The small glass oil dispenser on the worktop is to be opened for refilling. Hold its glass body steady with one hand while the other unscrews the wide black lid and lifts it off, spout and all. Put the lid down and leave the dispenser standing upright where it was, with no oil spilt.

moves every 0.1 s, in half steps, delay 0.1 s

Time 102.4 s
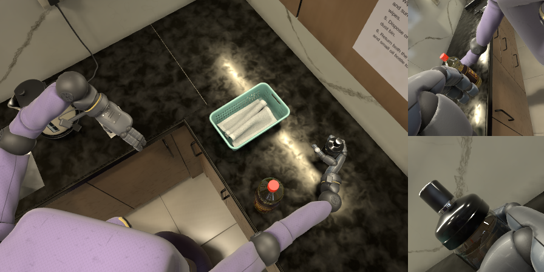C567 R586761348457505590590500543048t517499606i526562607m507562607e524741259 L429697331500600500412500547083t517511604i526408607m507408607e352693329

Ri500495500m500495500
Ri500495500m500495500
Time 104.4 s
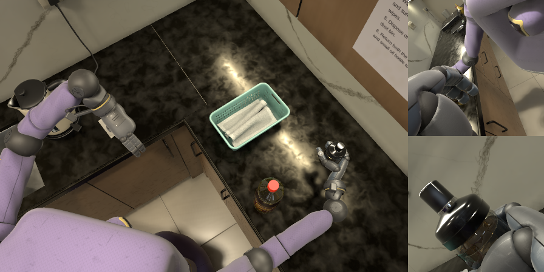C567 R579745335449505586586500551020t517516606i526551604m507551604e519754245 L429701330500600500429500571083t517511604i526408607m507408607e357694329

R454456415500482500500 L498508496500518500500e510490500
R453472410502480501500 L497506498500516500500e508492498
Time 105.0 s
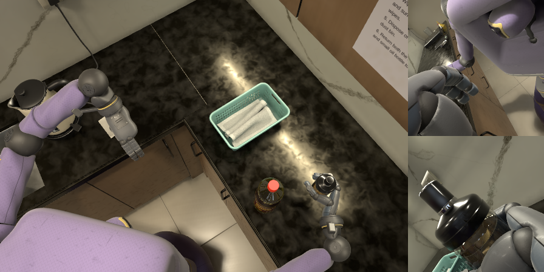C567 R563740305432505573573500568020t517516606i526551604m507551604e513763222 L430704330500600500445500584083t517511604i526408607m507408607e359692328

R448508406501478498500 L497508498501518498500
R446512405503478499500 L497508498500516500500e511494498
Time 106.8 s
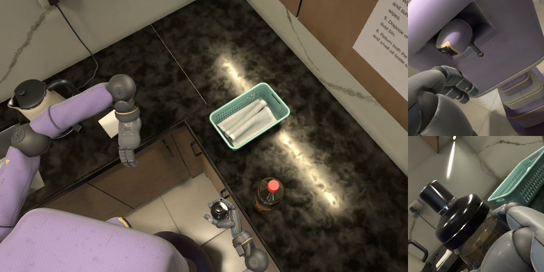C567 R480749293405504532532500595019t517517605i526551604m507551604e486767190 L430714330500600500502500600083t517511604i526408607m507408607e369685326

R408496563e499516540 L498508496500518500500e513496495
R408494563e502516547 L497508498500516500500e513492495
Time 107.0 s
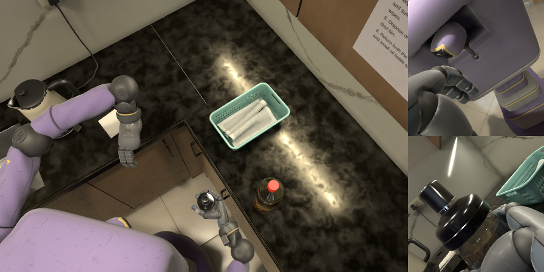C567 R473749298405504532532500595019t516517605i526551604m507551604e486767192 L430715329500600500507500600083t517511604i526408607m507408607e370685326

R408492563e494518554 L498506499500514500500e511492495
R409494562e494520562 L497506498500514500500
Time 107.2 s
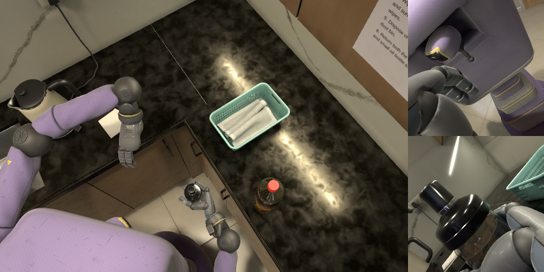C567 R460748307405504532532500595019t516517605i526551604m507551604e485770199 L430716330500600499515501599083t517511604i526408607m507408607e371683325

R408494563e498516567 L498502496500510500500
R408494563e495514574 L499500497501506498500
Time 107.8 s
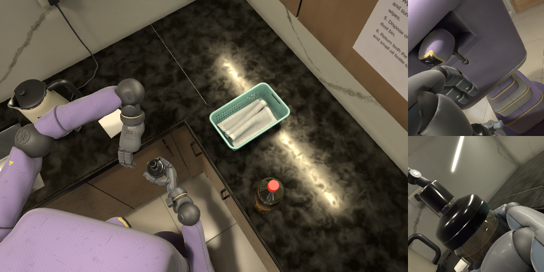C567 R430747326406504533533500594019t516517605i526551604m507551605e480774221 L430717330501600500520500598083t517511604i526408607m507408607e372684324

R448496537e484498552
R467496523e495498535 L498498496
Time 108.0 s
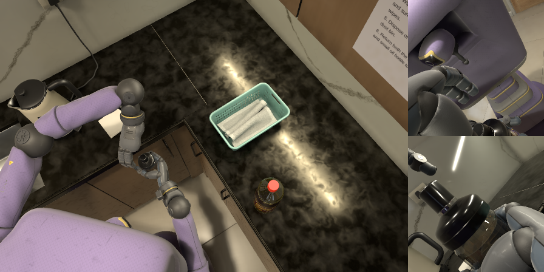C567 R424747330406504533533500594019t516517605i526551604m507551605e478774227 L430717330501600500520500598083t517511604i526408607m507408607e372684324

R486496510e500498522
R496496502e500500510
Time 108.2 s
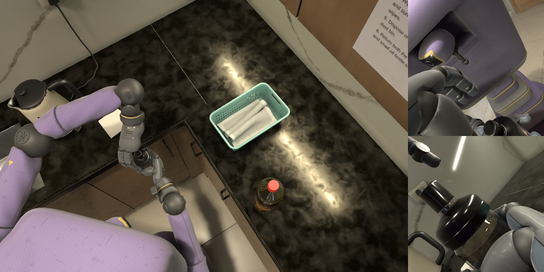C567 R422747332406504534534500594019t516517605i526551604m507551605e478774229 L430717330501600500520500598083t517511604i526408607m507408607e372684325

Re501498506
R498496499498500499500
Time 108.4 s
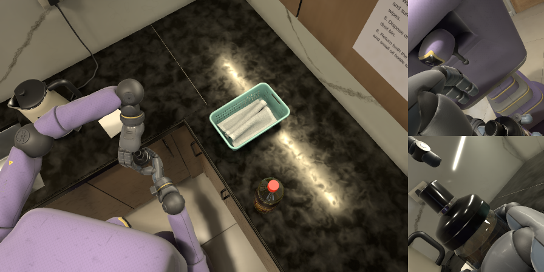C567 R422747332406504534534499594019t516517605i526551604m507551605e478774229 L430717330501600500520500598083t517511604i526408607m507408607e372684325

hold
hold
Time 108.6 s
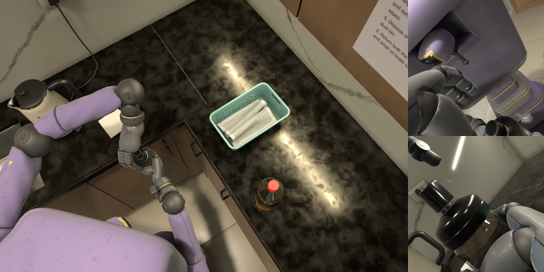C567 R422747332406505534534500594019t516517605i526551604m507551605e478773229 L430717330501600500520500598083t517511604i526408607m507408607e372684325

hold
hold
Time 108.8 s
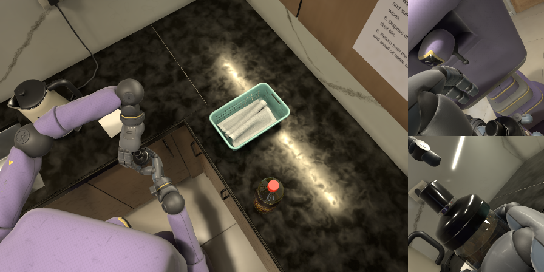C567 R422747332406505534534500594019t516517605i526551604m507551605e478774229 L430717330501600500520500598083t517511604i526408607m507408607e372684325

R501498498
R503500499
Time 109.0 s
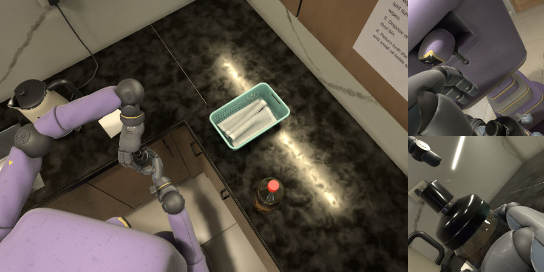C567 R422747332406505534534500594019t516517605i526551604m507551605e478774229 L430717330501600500520500598083t517511604i526408607m507408607e372684325

L499498497
R499496497
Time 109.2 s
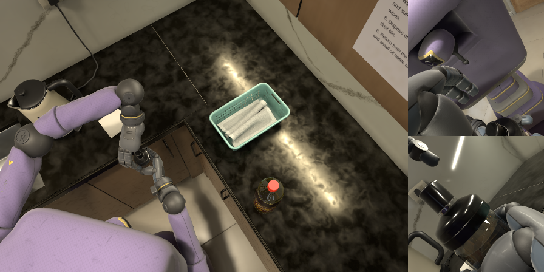C567 R423748332406505534534500594019t516517605i526551604m507551605e478773229 L430717330501600500520500598083t517511604i526408607m507408607e372684325

hold
hold
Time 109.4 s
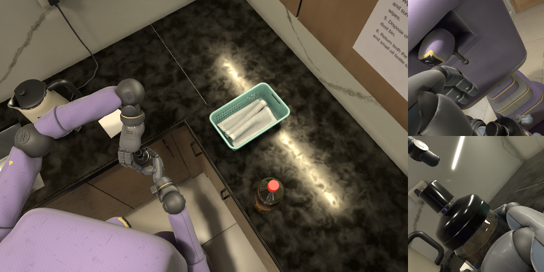C567 R423748332406505534534500594019t516517605i526551604m507551605e478773229 L430717330501600500520500598083t517511604i526408607m507408607e372684325

L499502497500508500500t500496501i500505500m500505500e508494496
L499510497500516500500e512492493
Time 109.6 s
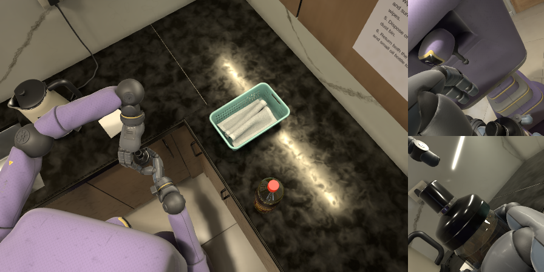C567 R423748332406505534534500594019t516517605i526551604m507551605e478774229 L430718330501600500522500597083t517510605i526409607m507409607e373683324

L501518496502524501500i500505500m500505500e522496493
L499524494502532501500t500493501i500505500m500505500e524502493
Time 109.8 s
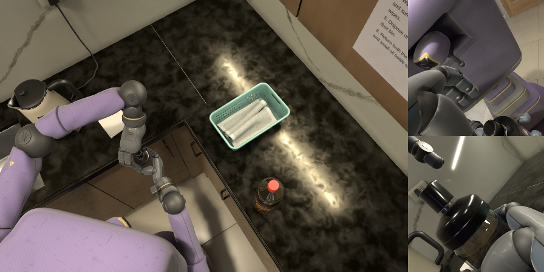C567 R423747332406505534534500594019t516517605i526551604m507551605e478774229 L430720329500600500531500595079t517507605i526413607m507413607e374682324

L498530496501534503500i500505500m500505500e526502491
L498534499500530500500t500495500i500505500m500505500e523506494
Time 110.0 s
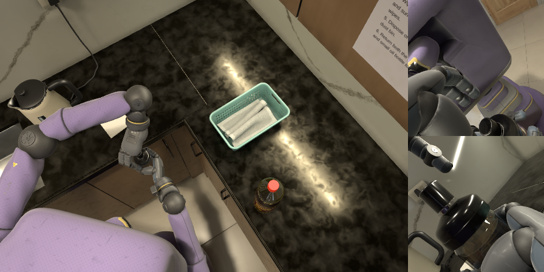C567 R423747332406505534534500594019t516517605i526551604m507551605e478773229 L430722329500600500540500592073t517504606i526415607m507415607e376683323

L499540497500522500500t500497500i500505500m500505500e512516496
Rt502520496i500484493m500494499 L498544496500512500500t500497500i500505500m500505500e507520500
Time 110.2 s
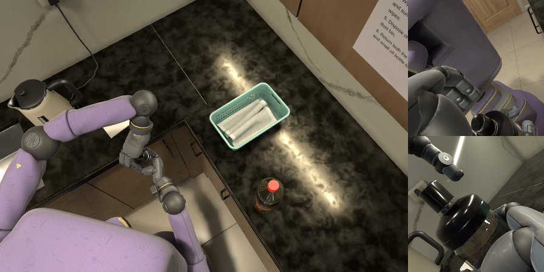C567 R423748332406505534534500594019t516517605i526551604m507551605e478773229 L430727329500600500550500587067t517501606i526418607m507418607e378683322

L498538496t500496500i500505500m500505500e506518502
L499526497i500505500m500505500e502520501
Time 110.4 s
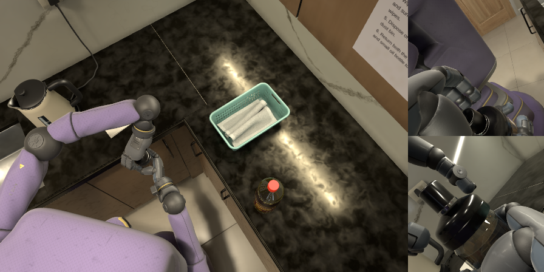C567 R423748332406505534534500594018t517518605i526551605m507551605e478774229 L430733329500600499553501585061t517499606i526422607m507422607e378686323

L499512497t500496500i500505500m500505500e504512501
Lt500496500i500505500m500505500
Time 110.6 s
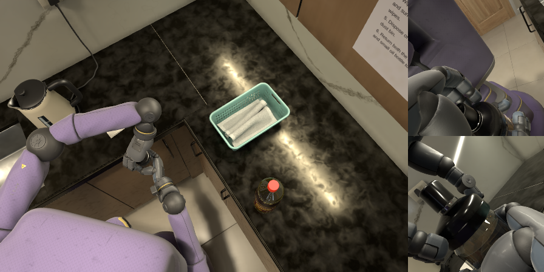C567 R423748332406505534534500594018t517518605i526551605m507551605e478774229 L430735329500600499553501585057t517497606i526424607m507424607e378687323

Li500505500m500505500
Lt500496500i500505500m500505500
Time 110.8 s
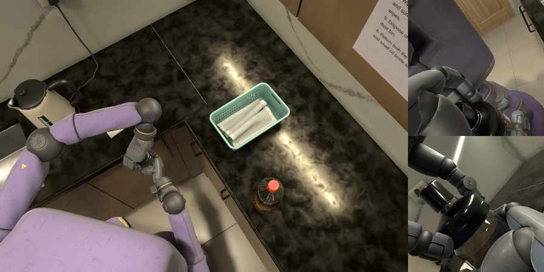C567 R423747332406505534534500594018t517518605i526551605m507551605e478774229 L430735329500600499553501585052t517495606i526427607m507427607e378687323

Lt500501500i500505500m500500499
Lt500495500m500502500
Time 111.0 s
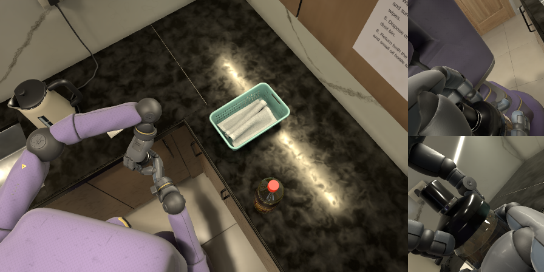C567 R423747332406505534534500594018t517518605i526551605m507551605e478774229 L430735329500600499553501585051t517495606i526429607m507429607e378687323

Lt501479498i500513497m500507499
Lt502465494i500522494m500512498
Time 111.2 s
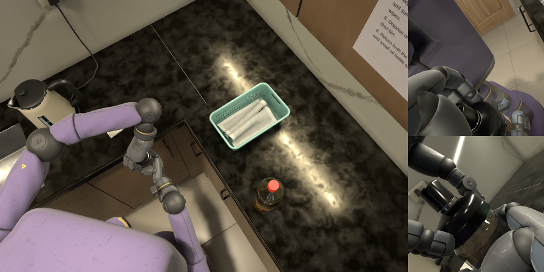C567 R423747332406505534534500594018t517518605i526551605m507551605e478774229 L430735329500600499553501585049t517494606i526429607m507429607e378687323

Lt502462491i500525492m500514497
Lt502462490i500527491m500516497
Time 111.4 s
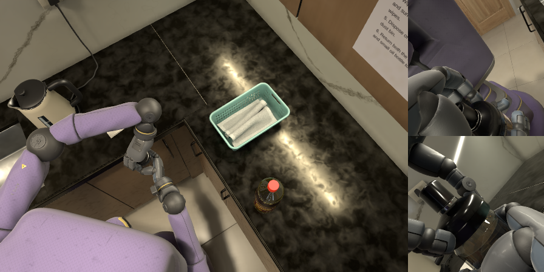C567 R423747332406505534534500594018t517518605i526551605m507551605e478774229 L430735329500600499552501585047t518492606i526430606m507430606e378687323

hold
hold
L498496496500488500500
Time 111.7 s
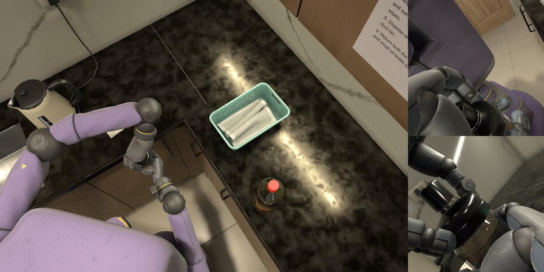C567 R423747332406505534534500594018t517518605i526551605m507551605e478774229 L430735329500600499552501585046t518492606i526430606m507430606e378687323

L498496496500472500500
L498498499500458500500
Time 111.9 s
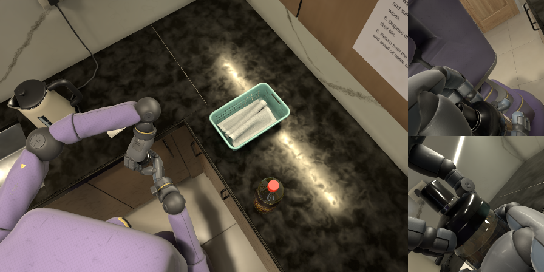C567 R423747332406505533533500594017t517518605i526551605m507551605e478774229 L430735329500600500544501590046t515492606i526430607m507430607e377687324

L498498499500446500500
L499496497501434498500e455496516
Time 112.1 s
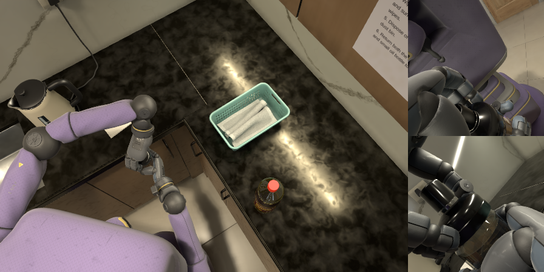C567 R423747332406505533533500594017t517518605i526551605m507551605e479773230 L430735329499600499526501596047t511492605i526430607m507430607e373688325

Rt501519497 L501496498501424498500t510462490
L500496500501412498500
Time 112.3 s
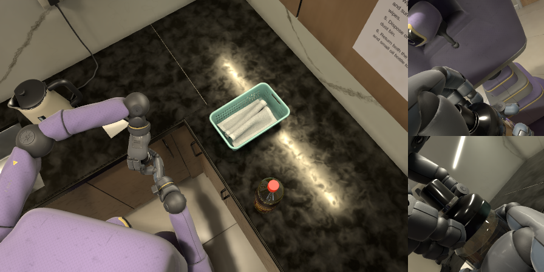C567 R423747332405505532532500595017t517518605i526551605m507551605e480773230 L430735329500600500499500600047t514492606i526430607m507430607e367687327

L499498502501402498500e413492513
L499496502501400498500
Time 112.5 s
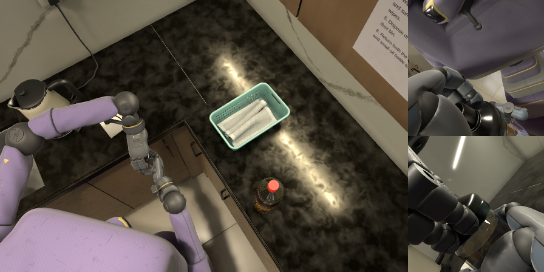C567 R423748332406505533533500594017t517518605i526551605m507551605e479773230 L430735329500600500463500593046t518492606i526430607m507430607e357687328

L499496502501400498500e415476500
L499496502501402498500
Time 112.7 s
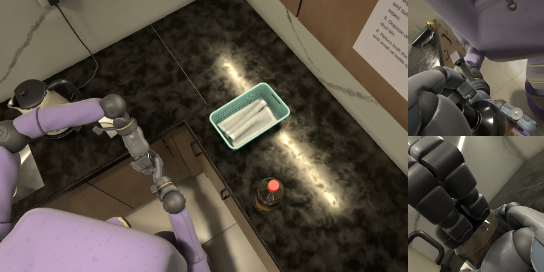C567 R423747332406505533533500594018t517518605i526551605m507551605e479774230 L430735329500600500438500579046t519492606i526430607m507430607e352686328

L499494502501406498500e441448487
L499494502501418498500
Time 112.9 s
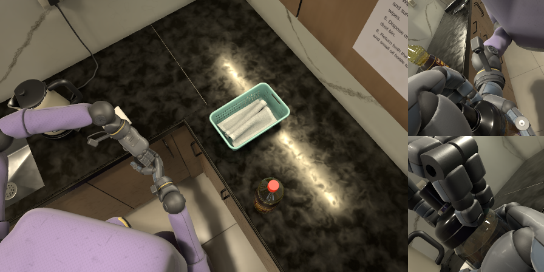C567 R423747332406505533533500594018t517518605i526551605m507551605e479774230 L430735329500600499410500544046t519492606i526430607m507430607e341679327

L499494502501428498500e483426476
L499496502501434498500
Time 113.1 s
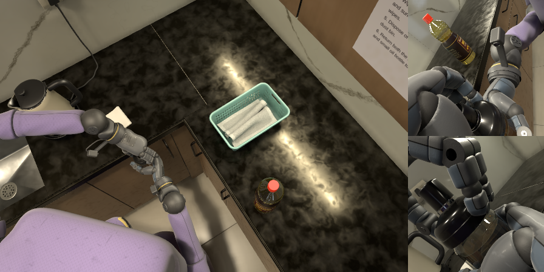C567 R423747332406505533533500594018t517518605i526551605m507551605e479774230 L430735329500600499403500524046t519492606i526430607m507430607e339675326

L500494500503442499500
L500494500502454501500t501463490
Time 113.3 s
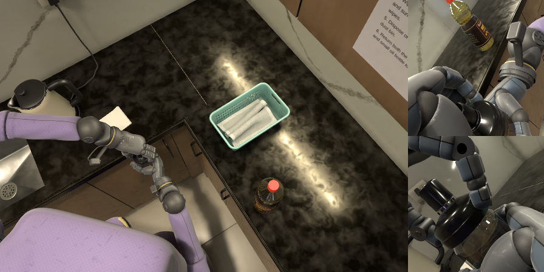C567 R423747332406505533533500594018t517518605i526551605m507551605e479774230 L430735329501600499400501495046t519492606i526430607m507430607e340661320

L502494501502458501500e554414452
L502496501500458500500
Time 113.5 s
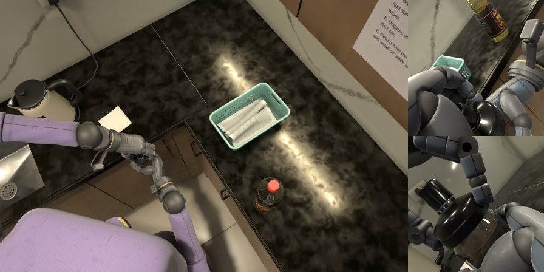C567 R423747332406505533533500594018t517518605i526551605m507551605e479774230 L430735329500600499401500483046t519492606i526430607m507430607e342657318

L500494500501462498500
L498494499502472501500e572440438
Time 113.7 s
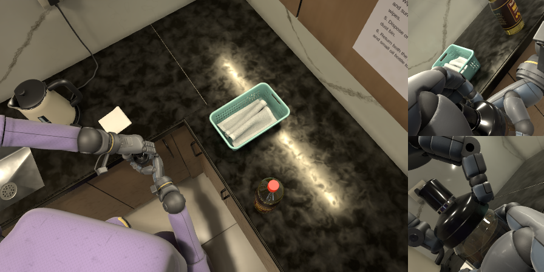C567 R423747332406505533533500594018t517518605i526551605m507551605e479773230 L430735329501600499406500465046t519492606i526431607m507430607e356641306

L498494499502480501500e526482476
L497498501500482500500
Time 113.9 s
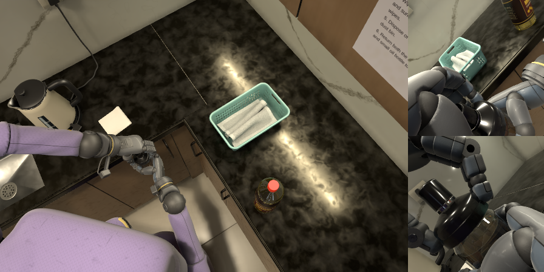C567 R423747332406505533533500594018t517518605i526551605m507551605e479773230 L431734329500600499409500458046t519492606i526431607m507430607e359638303

Rt499520496m500495499 L496498502501484498500t500462490
L497496501503484499500
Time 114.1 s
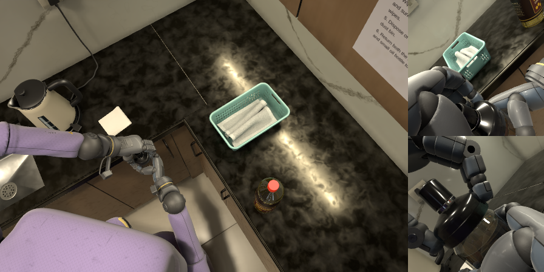C567 R423747332406505533533500594018t517518605i526551605m507551605e478774230 L430735329501600499412500452046t519492606i526430607m507430607e356641306

L498494499502484501500
L500494500502484501500
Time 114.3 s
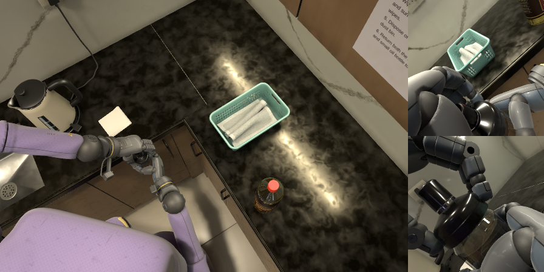C567 R422747332406505533533500594017t517518605i526551605m507551605e478774230 L430735329501600499414500448046t518492606i526430607m507430607e355641307

L500496500502484501500
L499496502500484500500
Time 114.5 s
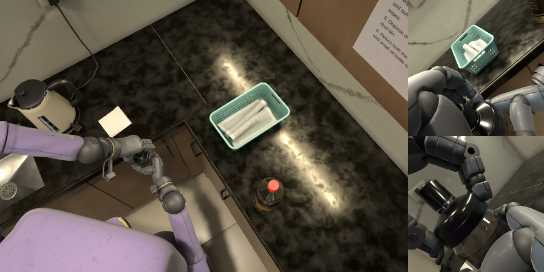C567 R423747332406505533533500594017t517518605i526551605m507551605e478774230 L430734329500600499417500444046t518492606i526430607m507430607e355642307

L499494502501484498500
L499494502503484499500
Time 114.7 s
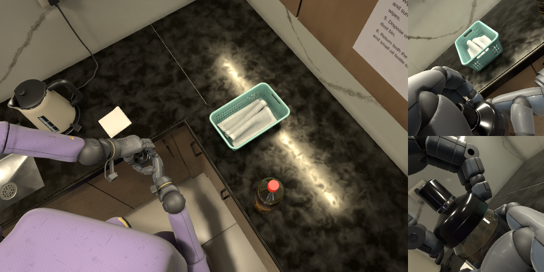C567 R423747332406505533533500594017t517518605i526551605m507551605e478774230 L430734329501600499422500438046t518492606i526430607m507430607e354643308

L500496500502484501500
L500496500502468501500
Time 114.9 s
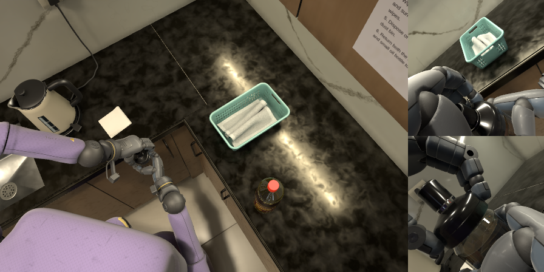C567 R423747332406505533533500594017t517518605i526551605m507551605e478774230 L430735329501600499426500433046t518492606i526431607m507430607e355643308

L500496500500438500500
L500496500500418500500e536514508
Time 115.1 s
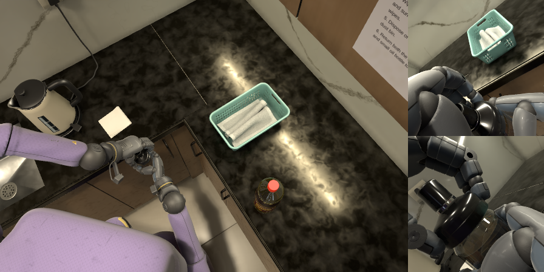C567 R423747332406505533533500594017t517518605i526551605m507551605e478774230 L430735329501600499436500423046t518492606i526431607m507430607e356643308

L500496500503410499500e534540528
L497496501503404499500e534562543
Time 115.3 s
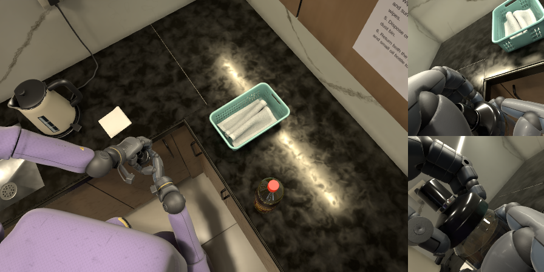C567 R423747332406505533533500594017t516518605i526551605m507551605e478774230 L430734329501600499463500407046t518492606i526431607m507431607e360644308

L496496502500402500500e542570541
L497496501500400500500
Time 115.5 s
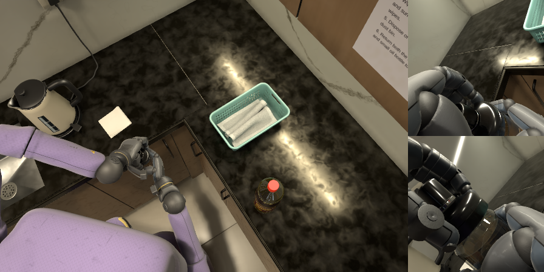C567 R423747332406505533533500594017t516518605i526551605m507551605e479774230 L430734330501600500508500400046t517493606i526431607m507431607e366654315

L497496498500400500500e559546509
L498496496502400501500e553576522
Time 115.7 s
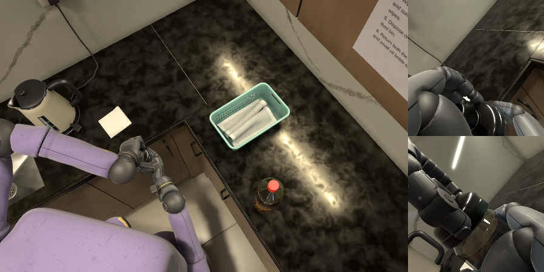C567 R423747332406505533533500594017t516518605i526551605m507551605e479773230 L430734330501600500544499410046t517493606i526431607m507431607e372659316

L497496498499400502500e541604533
Re498500499 L495498497499404502500e532604527
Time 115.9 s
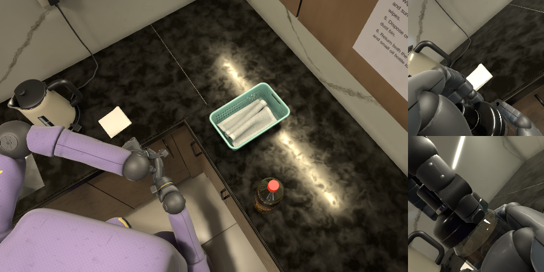C567 R423747332406505533533500594017t516518605i526551605m507551605e478774230 L430734330501600500574499433046t517493606i526431607m507431607e376669319

L495498497499424502500
L496496495499444502500
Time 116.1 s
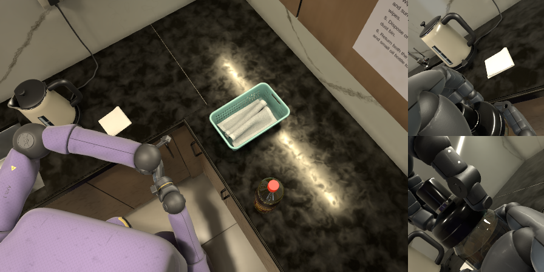C567 R423747332406505533533500594017t516518605i526551605m507551605e478774229 L430734330501600500588499453046t517493606i526431607m507431607e378675320

L497498493500454500500e523484487
L498500496500458500500e534432460
